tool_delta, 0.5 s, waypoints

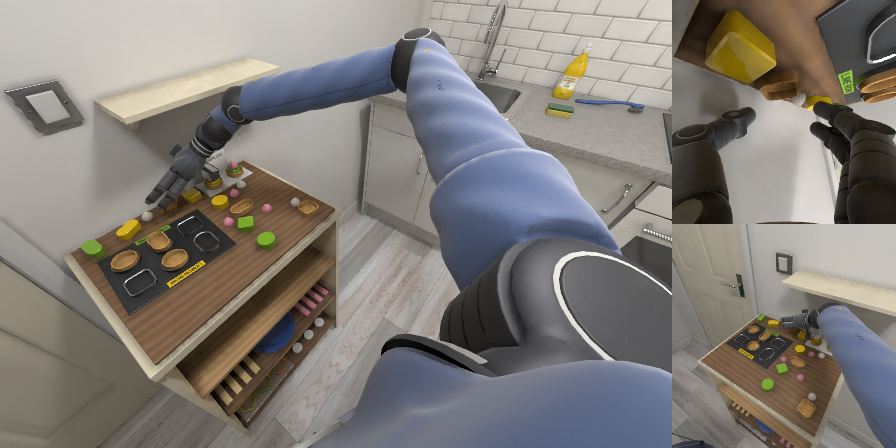R -505 495 613, -73 62 -27, 22 -17 -96, 75, tips 0 -49 176, 15 48 178, -15 48 178. Base. Camera 563, 0 71 70, 100 0 0

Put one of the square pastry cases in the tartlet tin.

R519495515500500500490t500504500i500496500m500495500 B500500500
